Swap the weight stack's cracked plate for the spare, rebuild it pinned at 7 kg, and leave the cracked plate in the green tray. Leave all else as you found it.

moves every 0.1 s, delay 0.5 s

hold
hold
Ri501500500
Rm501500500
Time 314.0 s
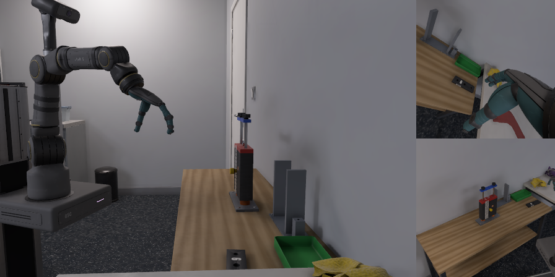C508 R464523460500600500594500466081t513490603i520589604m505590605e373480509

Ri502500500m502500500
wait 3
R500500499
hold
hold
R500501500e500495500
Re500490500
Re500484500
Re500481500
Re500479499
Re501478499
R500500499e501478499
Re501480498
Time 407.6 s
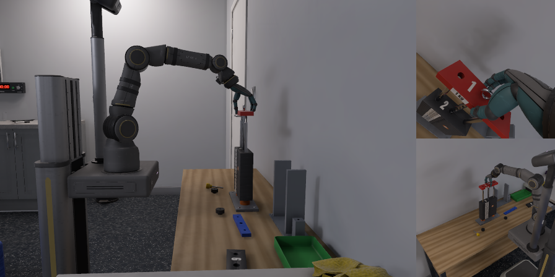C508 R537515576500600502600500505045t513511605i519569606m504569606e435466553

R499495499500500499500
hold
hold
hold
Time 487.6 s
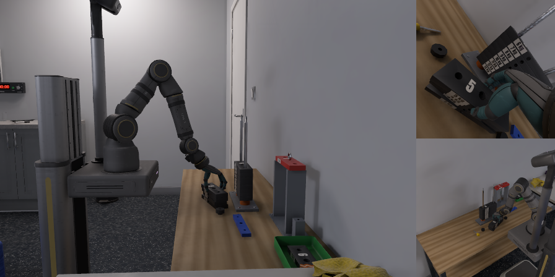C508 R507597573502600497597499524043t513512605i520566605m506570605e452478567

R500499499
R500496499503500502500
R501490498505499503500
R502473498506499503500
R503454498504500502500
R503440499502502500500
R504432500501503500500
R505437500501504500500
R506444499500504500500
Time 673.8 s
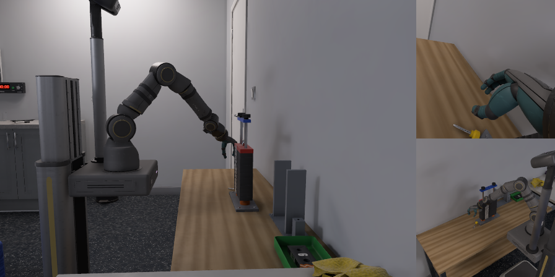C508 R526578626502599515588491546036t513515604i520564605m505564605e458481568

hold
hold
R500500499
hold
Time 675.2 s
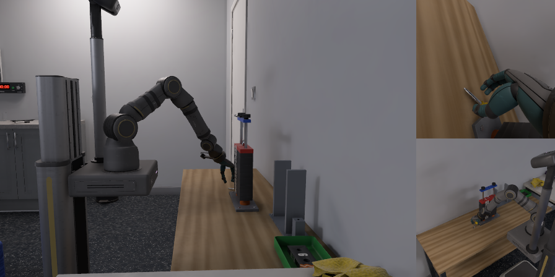C508 R528600618507599488585500553031t513518604i520562605m505561605e463494580

Rt500502500i500496500
Ri500499500m500499500
Rt500500501i500499500m500498500
Rt500503500i500496500m500495500
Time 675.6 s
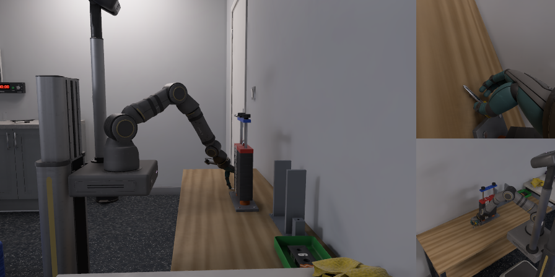C508 R531607617507599488585500553017t513525604i520554605m505554605e468499579

Rt500504500
Rt500505500i500495500m500495500
Rt499500500i500495500m500499500
Ri500495500
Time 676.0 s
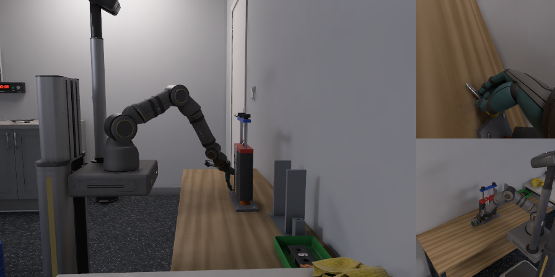C508 R531608617507599488585500553011t513528604i520551605m505551605e468499578

Rt500505498i499499499m500497498
Rt501511497i499498499m500495498
Rt502515495i499497498m499494497
Ri499495497
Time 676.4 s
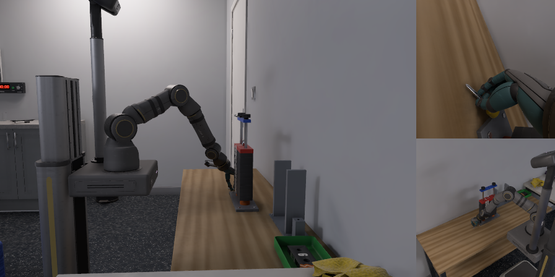C508 R531608617507599489585500553004t513530605i520547606m505547606e468499578

Rm499493497
Rt501512496i498494498
hold
hold
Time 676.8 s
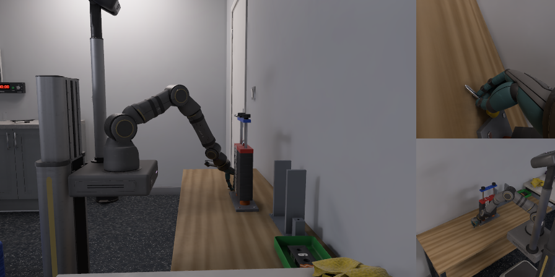C508 R531608617507599489585500553003t513531604i520546606m506546605e468499578

hold
R500493499500501500500
R498487499500502500500
R494486499500506500500
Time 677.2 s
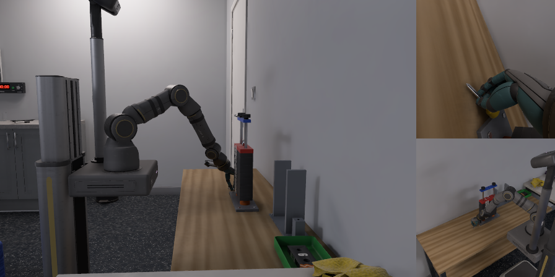C508 R531608617507599489585500553002t513531604i520546605m505546605e468499578

R489489500500510500500
R484494500500515500500
R480495500500519500500
R478496499500521500500
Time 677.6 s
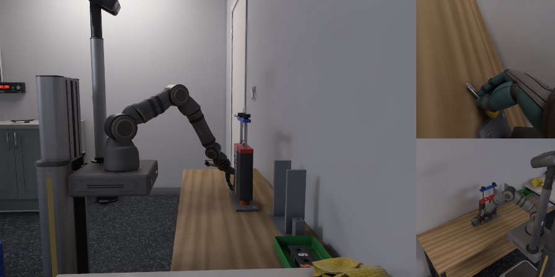C508 R531606617507599488586500552002t513531604i520546605m505546606e467498579

R478496499500522500500
R480498498499522500500
R483499498499523500500
R486500497499523500500
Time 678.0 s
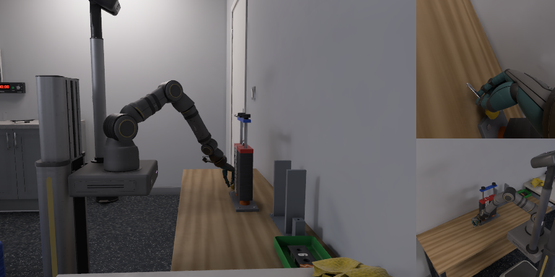C508 R525604618505599488594500535002t513531604i520546605m505546605e459495587

R490500497500523500500
R492500497500522500500
R494500497500522500500
R494500497500522500500
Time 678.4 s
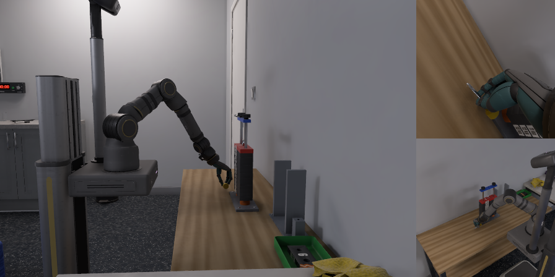C508 R518603617502599486600500509002t513531604i520546605m505546605e454494590

R494500496500522500500
R494500496500522501500
R494500497500522501500
R494500497500522500500
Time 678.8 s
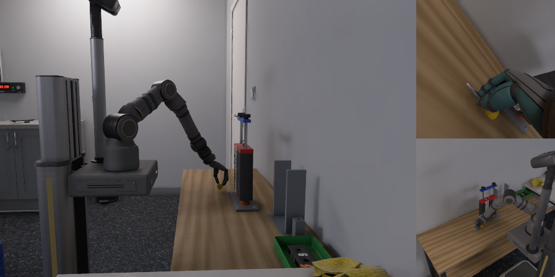C508 R516603617498599486599499485002t513531604i520546605m505546605e454495590

R494500497500522500500
R494500497500522500500
R494500496500522500500
R494500496500522500500e502510505
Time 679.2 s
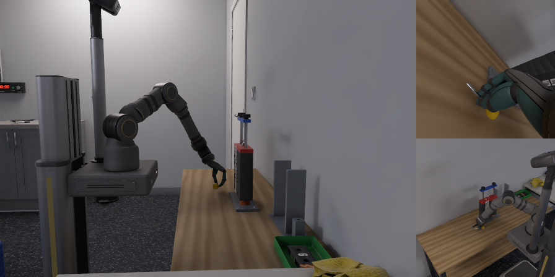C508 R513603616494599487591500459002t513531604i520546605m505546605e456498591

R494500497500522500500
R494500497500522500500t500512496
R495501497500522500500
R495501497500520500500
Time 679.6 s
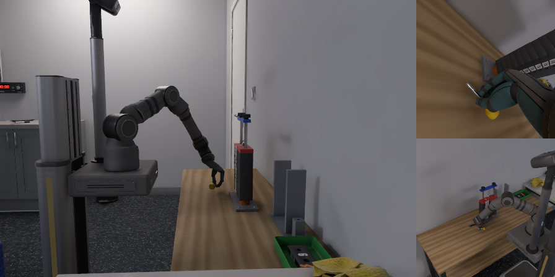C508 R511603615491599489577500436002t513531604i520546605m505546605e457501592

R496502497500516500500e509510497
R497504498500511500500e509509496
R499508498500507500500t500509497i499496498m500495497e507510498
R499510499t500503499i500499499m500498499
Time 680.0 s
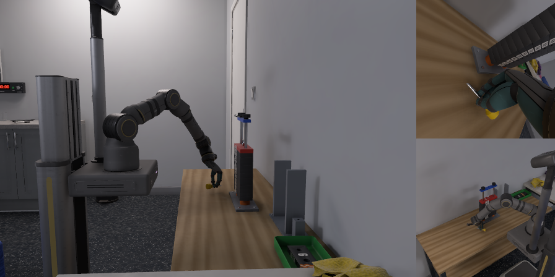C508 R509604614489599492557500418002t513531604i520546605m505546605e458505593

R500511499t500499500i500501500m500501500
Rt500499500i500501500m500501500
Rt500498500i500502500m500502500
R500501499t500498500i500503500m500502500
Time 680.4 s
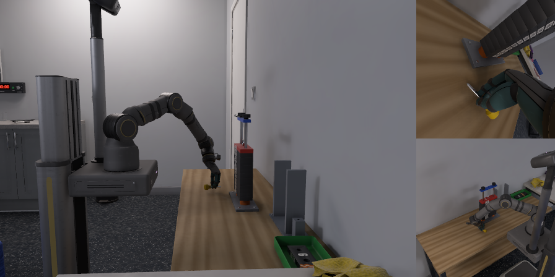C508 R507605613488599494543500410002t513531604i519546605m505546605e461508593

Rt500495500i500506500m500507500
Rt500490500i500511500m500512500
Ri500510500m500511500
Ri500509500
